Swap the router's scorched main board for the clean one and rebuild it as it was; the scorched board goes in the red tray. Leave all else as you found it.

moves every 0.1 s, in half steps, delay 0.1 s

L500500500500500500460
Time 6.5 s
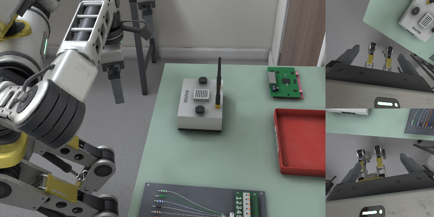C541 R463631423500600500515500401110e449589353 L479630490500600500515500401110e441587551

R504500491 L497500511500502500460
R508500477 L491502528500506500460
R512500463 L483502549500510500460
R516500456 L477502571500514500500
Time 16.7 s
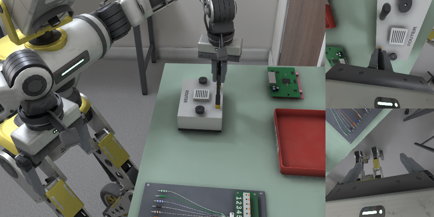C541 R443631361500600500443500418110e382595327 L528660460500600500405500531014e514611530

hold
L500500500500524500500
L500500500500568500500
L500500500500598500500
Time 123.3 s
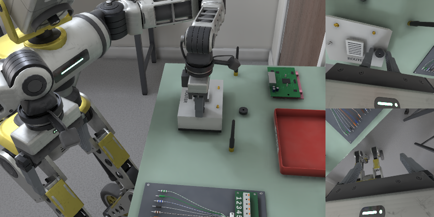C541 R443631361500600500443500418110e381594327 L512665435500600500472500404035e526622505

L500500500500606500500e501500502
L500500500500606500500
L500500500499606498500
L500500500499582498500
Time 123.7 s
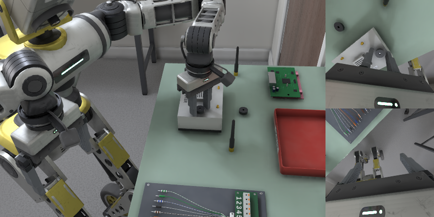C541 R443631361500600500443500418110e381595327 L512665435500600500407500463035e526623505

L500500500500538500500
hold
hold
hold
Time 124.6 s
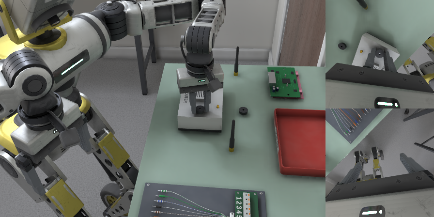C541 R443631361500600500443500418110e381594327 L512665435500600500401500489025e526623505

L500500500500476500492
L500500500500434500500e501492502
L500500500500404500500
L500500500500396500500
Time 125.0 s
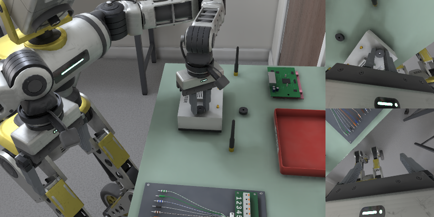C541 R443631361500600500443500418110e381595327 L512665435500600500415500448025e526622505

L500500500500394500500
L500500500500394500500
L500500500500394500500e502494501
L500500500500394500500
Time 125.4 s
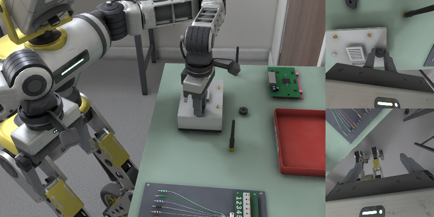C541 R443631361500600500443500418110e381595327 L512665435501600500468500405025e526622505

L500500500500394500500
L500500500498394501500
Re498500501 L500500500498394501500e499492502
L500500500500394500500
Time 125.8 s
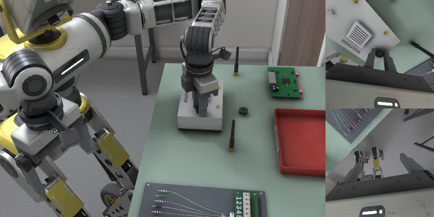C541 R443631361500600500443500418110e381594327 L512665435500600500547500412025e527622505

L500500500500394500500
L500500500500394500500
L500500500500394500500
L500500500500394500500
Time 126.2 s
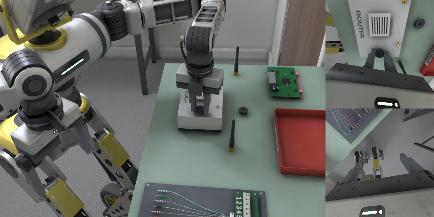C541 R443631361500600500443500418110e381594327 L512665435500600501596500472025e526620505

L500500500498394501500e499494502
L500500500498394501500
L500500500500396500500
L500500500500396500500
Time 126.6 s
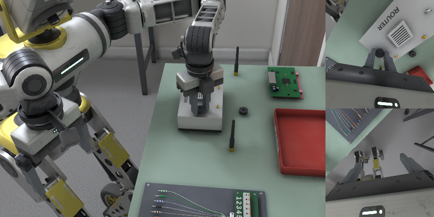C541 R443631361500600500443500418110e381594327 L512665435500600500586500550025e526620505

L500500500500394500500e499490504
L498498501500394500500
L498498501500394500500
L500498500498394501500
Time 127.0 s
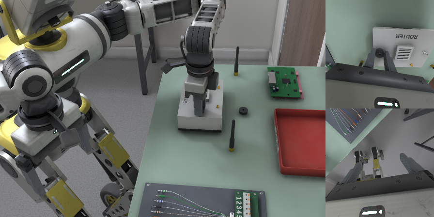C541 R443631361500600500443500418110e381595327 L512665435500600500514500599025e526618505

L500498500498394501500
L500498500500394500500
L500498500500418500500
L500498500500460500500
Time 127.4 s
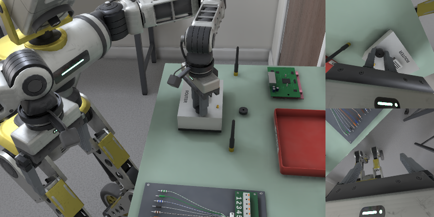C541 R443631361500600500443500418110e381595327 L512665435500600500444500583025e526618505

hold
hold
L500498500500500500511
hold
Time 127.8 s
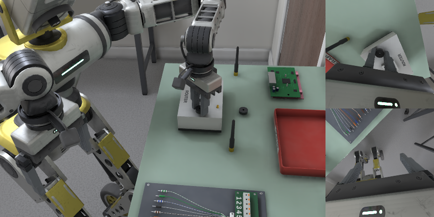C541 R443631361500600500443500418110e381595327 L512665435500600500440500580027e526618505

L500500500
hold
L500502500500508500500
L500500500500546500500e500496500
L500500500500586500500
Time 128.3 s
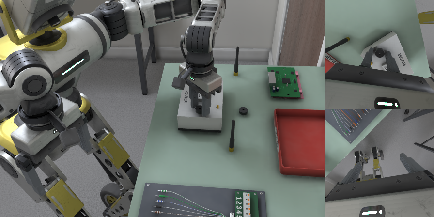C541 R443631361500600500443500418110e381595327 L512665435500600500442500582036e526618505

L500502500500602500500
L500502500500604500500
L500498500500606500500
L498500501500606500500
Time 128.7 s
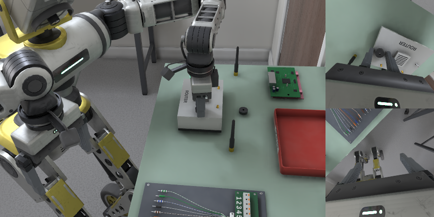C541 R443631361500600500443500418110e381594327 L513665435500600500510500600036e526619505

L500500500500606500500e499498498
L500500500500606500500
L500500500500606500500
L500500500500606500500
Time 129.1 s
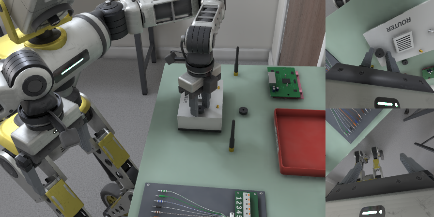C541 R443631361500600500443500418110e381594327 L512665435500600500579500562036e526619505

L500500500500604500500
L500500500500604500500
L500500500500606500500e500498500
L500500500500606500500
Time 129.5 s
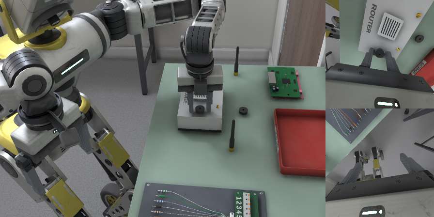C541 R443631361500600500443500418110e381594327 L512665435500600500597500477036e526620505

L500500500500606500500
L500502500500606500500
L500500500500606500500
L501500502500606500500
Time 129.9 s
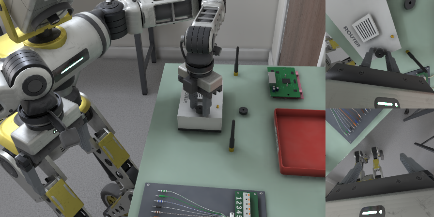C541 R443631361500600500443500418110e381594327 L512665435500600500550500414036e527621505

L500500500500606500500e501500504
L500500500500606500500
L500500500500604500500
L500500500500604500500
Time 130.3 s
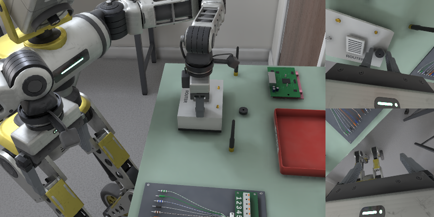C541 R443631361500600500443500418110e381594327 L512665435500600500482500402036e526622505

L500500500500606500500
L500500500500606500500e501498502
L500500500500606500500
L500500500500598500500
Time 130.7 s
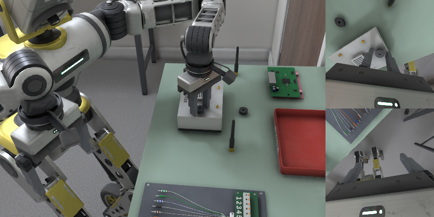C541 R443631361500600500443500418110e381594327 L512665435500600500417500445036e526622505

L500500500500562500500
hold
hold
hold
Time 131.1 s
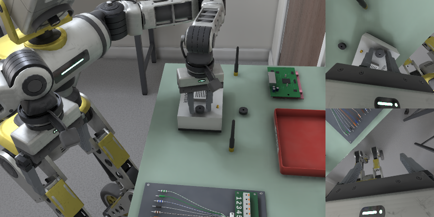C541 R443631361500600500443500418110e381594327 L512665435500600500401500489036e526623505

hold
hold
L500502500
hold
L500502500
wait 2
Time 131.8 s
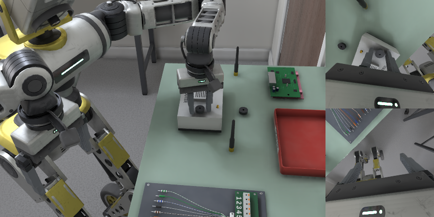C541 R443631361500600500443500418110e381594327 L512666435500600500401500489036e526623505

L500500500500500500484
hold
hold
hold
L500500500500494500500
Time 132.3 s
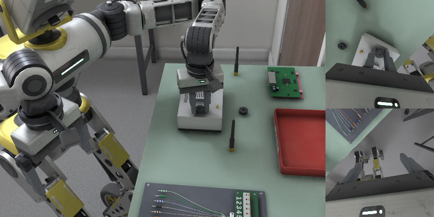C541 R443631361500600500443500418110e381594327 L512666435500600500401500489025e526623505

L500500500500456500492
L500500500500416500500
L500500500500398500500e500492500
L500500500500394500500
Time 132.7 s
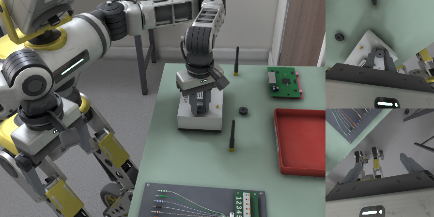C541 R443631361500600500443500418110e381594327 L512666435500600500410500457025e526623505

L500500500500394500500
L500500500500394500500
L500500500500394500500
L500500500500394500500
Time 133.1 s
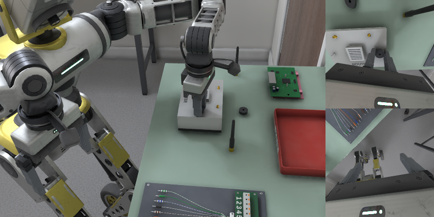C541 R443631361500600500443500418110e381594327 L512666435500600500468500405025e526622505

Re498500501 L500500500500394500500e500492500
L500500500500394500500
L500500500500394500500
L500500500500394500500
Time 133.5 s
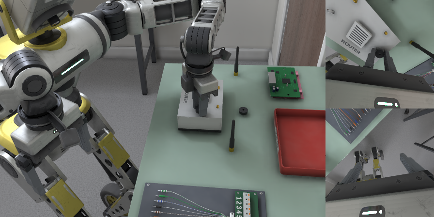C541 R443631361500600500443500418110e381594328 L512666435500600500555500417025e526621505

L500500500500394500500
L500500500500394500500e500492500
Re503506497 L500498500498394501500
L500498500498394501500
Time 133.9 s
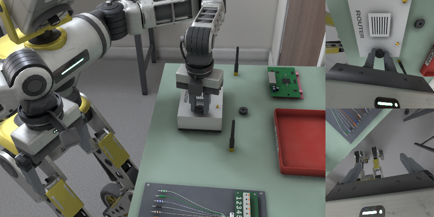C541 R443631361500600500443500418110e381594327 L512666435500600500598500482025e526620505

L500498500500394500500
L500498500500394500500e500492500
L500498500500394500500
L500498500500396500500
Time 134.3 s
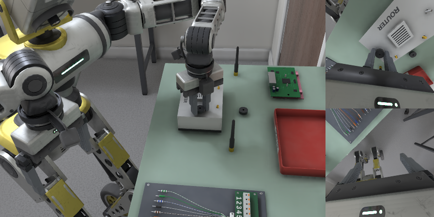C541 R443631361500600500443500418110e382595327 L512666435500600500586500550025e526620505

L500498500500396500500
L500498500498394501500e498492501
L500498500498394501500
L500498500498394501500
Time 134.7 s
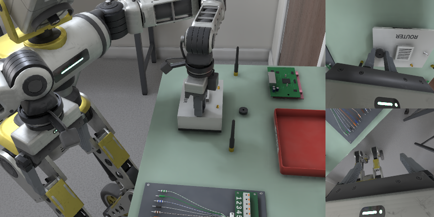C541 R443631361500600500443500418110e382595327 L512665435500600500514500599025e526619505

L500498500498394501500
L500498500498402501500
L500498500498438501500e498492501
hold
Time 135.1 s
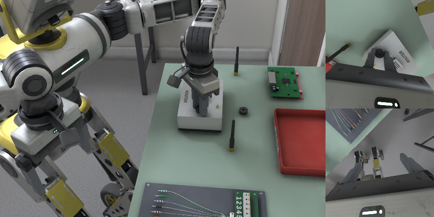C541 R443631361500600500443500418110e382595327 L512665435500600500449500586025e526619505

L500498500500496500500
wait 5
L500496500
hold
hold
L500496500500500500510
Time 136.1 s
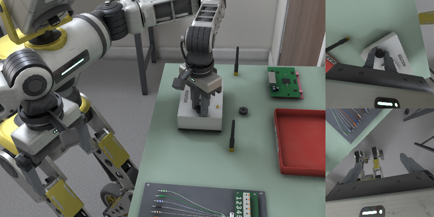C541 R443631361500600500443500418110e382595327 L512665435500600500440500580025e526618505

hold
hold
hold
L500502500500524500500
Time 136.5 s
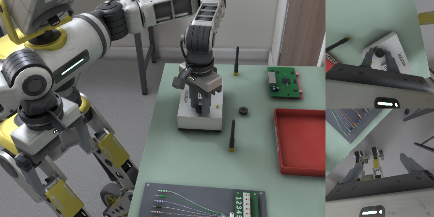C541 R443631361500600500443500418110e382595327 L512665435500600500440500580035e526617506

L500502500500568500500
L500500500500596500500
L500500500500604500500
L500500500500606500500
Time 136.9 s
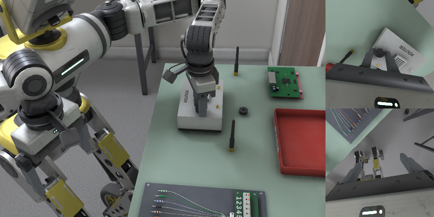C541 R443631361500600500443500418110e382595327 L512665435500600500500500600035e526619505

L500500500500606500500e500500500
L500500500500606500500
L500500500500606500500
L500500500500606500500
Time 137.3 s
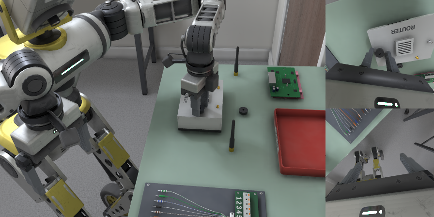C541 R443631361500600500443500418110e382595327 L512665435500600500572500569035e526620505

L500500500500606500500
L500500500500606500500e500500500
L500500500500604500500
L500500500500604500500
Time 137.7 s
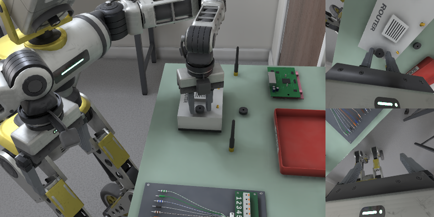C541 R443631361500600500443500418110e382595327 L512665435500600500600500506035e526620505

L500500500500606500500
L500500500500606500500e500500500
L500500500500606500500
L500500500500606500500
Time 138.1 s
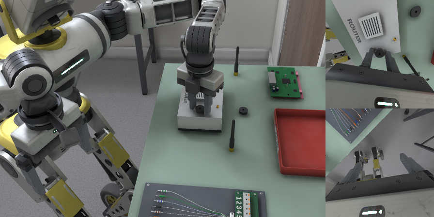C541 R443631361500600500443500418110e382595327 L512665435500600501566500425035e527621505

L500500500500606500500
L500500500500606500500
L500500500500606500500e501500502
L500500500500606500500
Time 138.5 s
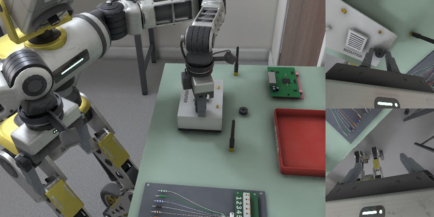C541 R443631361500600500443500418110e382595327 L512665435500600500492500400035e527622505

L500500500500604500500
L500500500500604500500
L500500500500606500500
L500500500500606500500e501498502
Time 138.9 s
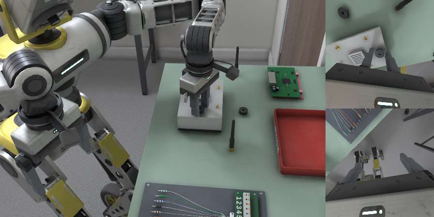C541 R443631361500600500443500418110e382595327 L512665435500600500430500429035e527622505

L500500500500606500500
L500500500500582500500
L500500500500538500500
hold
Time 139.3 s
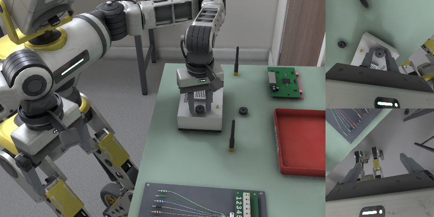C541 R443631361500600500443500418110e382595327 L512665435500600500401500488035e526623505

hold
L500500500500500500500
hold
L500500500500500500485
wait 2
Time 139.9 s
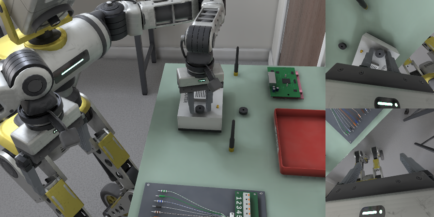C541 R443631361500600500443500418110e382595327 L512665435500600500401500489024e527623505

L500500500500500500494
L500500500500476500500
L500500500500434500500
L500500500500404500500
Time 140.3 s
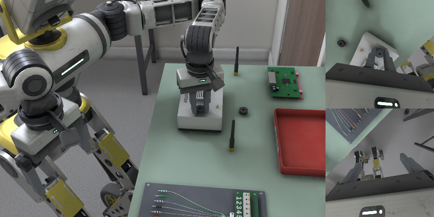C541 R443631361500600500443500418110e382595327 L512665435500600500403500475024e527623505

L500500500500396500500
L500500500500394500500e501492502
L500500500500394500500
L500500500500394500500
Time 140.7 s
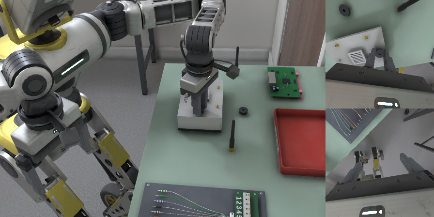C541 R443631361500600500443500418110e382595327 L512665435500600500459500409023e526622505

L500500500500394500500
L500500500500394500500
L500500500500394500500e501494502
L500500500500394500500
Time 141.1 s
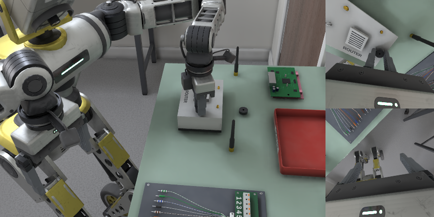C541 R443631361500600500443500418110e382595327 L512665435500600500537500407023e527621505

L500500500500394500500
L500500500500394500500
L500500500500394500500e499492502
L500500500500394500500
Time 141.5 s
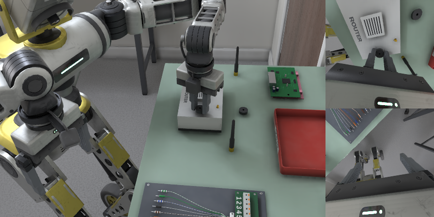C541 R443631361500600500443500418110e382595327 L512665435500600500589500454023e527621505

L500500500500394500500
L500500500500394500500
L500500500500394500500
L500500500500394500500e499490502
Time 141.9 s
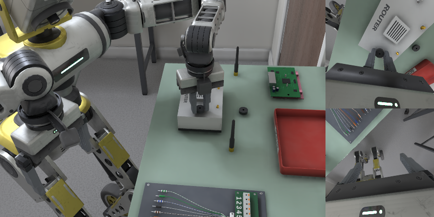C541 R443631361500600500443500418110e382594327 L512665435500600500591500541023e526620505

L500500500500394500500
L500500500500394500500
L500500500500396500500
L500500500500394500500
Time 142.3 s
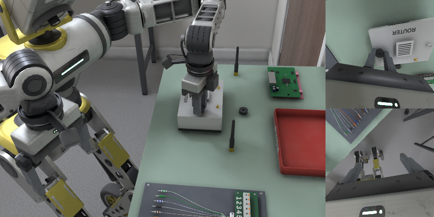C541 R443631361500600500443500418110e382595327 L512665435500600500534500594023e526619505

L500500500500394500500
L500498500500394500500
L500498500500394500500e499488504
L500498500500418500500
